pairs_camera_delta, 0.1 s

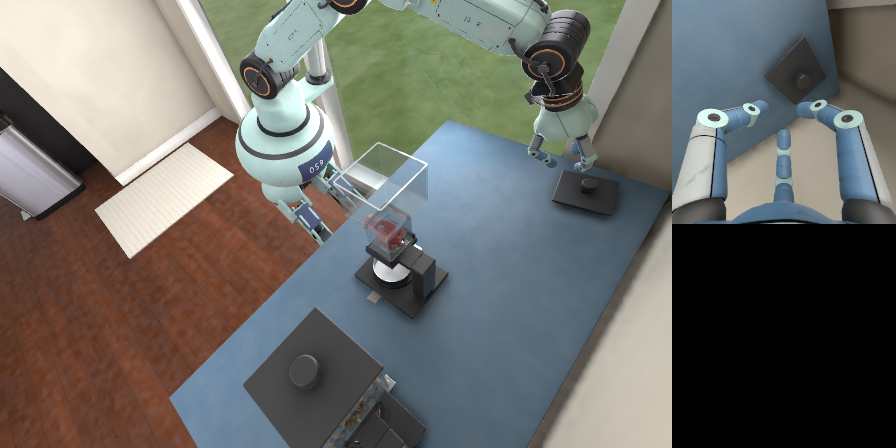R 467 -131 664, 54 54 64, 81 -14 -57, 36, tips 0 -29 146, 22 13 146, -22 12 146. Base. Camera 686, -22 -59 -78

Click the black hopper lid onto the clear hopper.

position x=+46 y=+7 z=+26 rotation rx=-3.6 ry=-4.3 rz=-6.4 grip=-1 thumb thumb_x=+0 thumb_y=+0 thumb_z=+0 index index_x=+1 index_y=+0 index_z=+1 middle middle_x=-1 middle_y=+1 middle_z=+1 | base forward=+0 left=+0 turn_left=+0.0
